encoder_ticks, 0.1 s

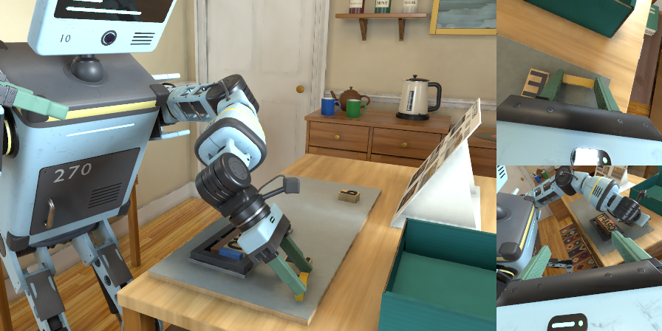R joints 94 56 -16 107 -47 88 -22, 415 -236 330, -1 91 -41, 100 -3 -9, 110. L joints 133 -5 -120 58 -106 69 95, 714 28 42, 60 27 -75, 41 -91 0, 55. Torso joints 357. Base. Camera 1055 -506 426, -62 72 -29, 76 66 1
3120,2690,1866,3270,1518,3051,1799,110,3561,1994,678,2713,845,2835,3131,55,357,0,0,2048

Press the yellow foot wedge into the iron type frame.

3120,2690,1866,3270,1518,3051,1799,110,3561,1994,678,2714,845,2835,3131,44,357,0,0,2048
